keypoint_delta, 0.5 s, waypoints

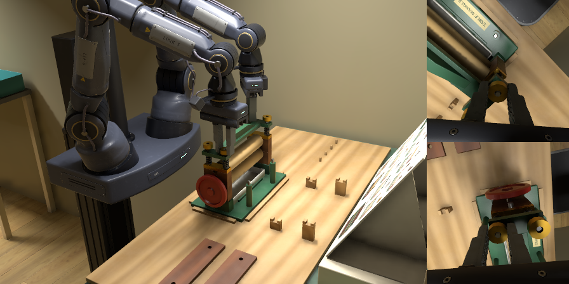R 6 488 1020, 0 100 0, -78 0 62, 23. L 88 490 1241, 0 100 0, -10 0 99, 23. Base. Camera 691, -2 42 91, 100 5 0

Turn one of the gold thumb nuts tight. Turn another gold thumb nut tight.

R500501500463499495539500505 L499501501531499474471499521 B500500500
